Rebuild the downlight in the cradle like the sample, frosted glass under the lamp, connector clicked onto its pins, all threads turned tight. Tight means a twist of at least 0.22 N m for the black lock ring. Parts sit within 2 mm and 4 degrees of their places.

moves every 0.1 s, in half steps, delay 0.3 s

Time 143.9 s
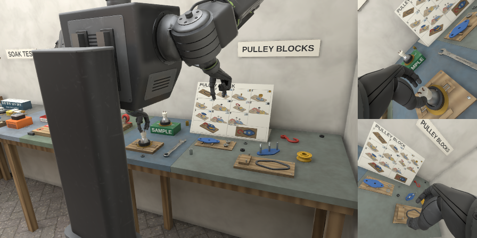C518 R535559491500600500578500562025t512514605i513565605m505537562r492534555l482532550e564466442 L450611548500600500454500411030t512482604i520439605m506439605r492466556l482467550e382518522

L496500500m500510500
Lt500495500i500505500m500505500
L496498500t500496500i500505500m500505500
L496498500t500496500i500505500
L496498500t500496500
Lt500495499i500503499m500503499l500500499
L498502498t501485495i499508497m499508497r500500498l500500498
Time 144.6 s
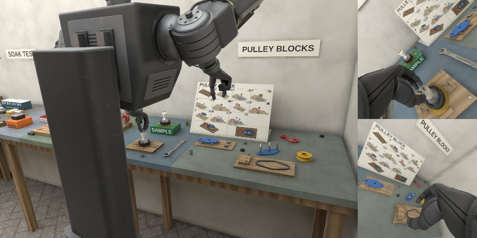C518 R535559491500600500578500562025t512514604i513565605m505537562r492534555l482532550e564466442 L450611548500600500454500411018t513476604i520445605m506447605r492466556l482467550e382518522

L500506498t500497499i500502499m500501499r500500499l500500499
L500510498t501492497i499504499m500503499r500500498l500500499
L500512498t499507502i500496502m500496502r500500501l500500501
L500516498t499508503i501495502
L500516498t499509503
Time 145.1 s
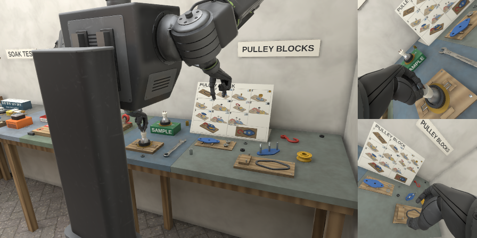C518 R535559491500600500578500562025t512514604i513565605m505537562r492534555l482532550e564466442 L449612548500600500454500411002t513467603i520453604m505452603r492466554l482467549e381518522

L500522498t499509503i501494502m500496502
Lt499510503i501493502m501496502
Lt500511503i501492502m501495502
L498522498t500512503
Lt501513503i502493502
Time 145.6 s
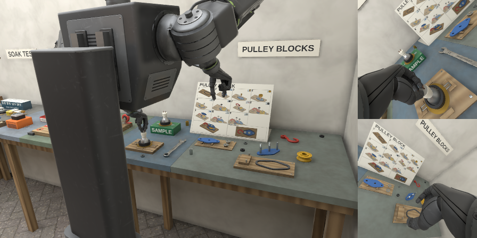C518 R535559490500600501578500562025t512514604i513565605m505537562r492534555l482532550e564466442 L449612548500600500454500411003t512468603i519452604m505451604r492466555l482467550e382518522

Lt502513503
Lt502514503m500496502
Lt502515503
Lt503515503i500501500
L496514498t503521502i499500499m500492501
L496490498t504528501i499494499m500484501
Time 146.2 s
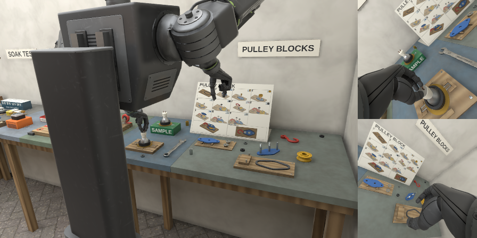C518 R536559490500600501578500562025t512514604i513565605m505537562r492534555l482532550e564467442 L450612548500600500454500411008t511468604i521446606m506449605r492466555l482467550e382519522

L494460496t505537499i499488499m500476500
L489424491t504538497i500484499m500480499
L483394487t499510499i500486500m500489500
L474388480502500500500t498495501m500497500
L470396480t498489502m500501500
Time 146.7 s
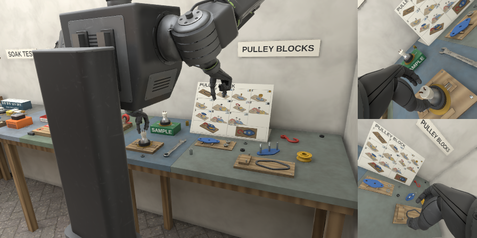C518 R536559491500600500578500562025t512514604i513565605m505537562r492534555l482532550e564467442 L449610549499600499454499411050t515497605i520437605m505431605r492466555l482467550e381518522

L473418482
L479442488t499497500
L489468493
hold
L498492496
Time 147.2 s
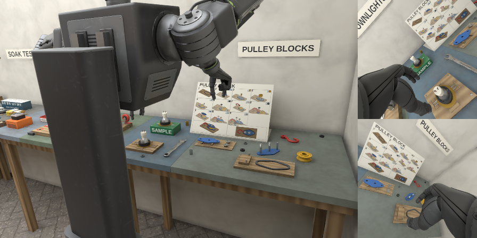C518 R535559490500600501578500562025t512514604i513565605m505537562r492534555l482532550e564466442 L444591546500600501454500411058t514496605i520426606m505426605r492466555l482467550e370510513

hold
hold
hold
hold
hold
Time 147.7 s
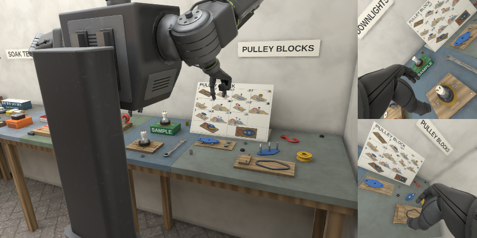C518 R535559491500600500578500562025t512514604i513565605m505537562r492534555l482532550e564466442 L443588546499600500454500411058t513496605i520426606m505426605r492466555l482467550e367509511

hold
hold
hold
hold
hold
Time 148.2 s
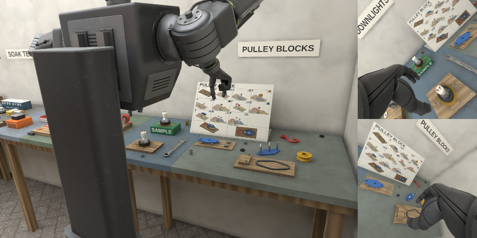C518 R535559491500600500578500562025t512514604i513565605m505537562r492534555l482532550e564466442 L443588546499600500454500411058t513496605i520426606m505426605r492466555l482467550e367509511

hold
hold
hold
hold
hold
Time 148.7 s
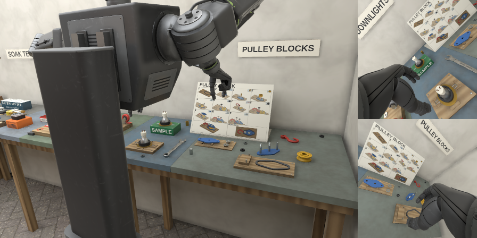C518 R535559491500600500578500562025t512514604i513565605m505537562r492534555l482532550e564466442 L443588546499600500454500411058t513496605i520426606m505426605r492466555l482467550e367509511

done
